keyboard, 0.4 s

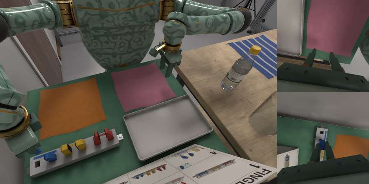R -282 441 140, -18 98 -6, -69 -8 72, 17. L 136 488 494, -1 100 -1, -35 0 94, 44. Base. Camera 595, 3 80 61, 100 -4 0

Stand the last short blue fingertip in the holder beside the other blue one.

R> a22 f40 s14 k5 e19 j2 x17
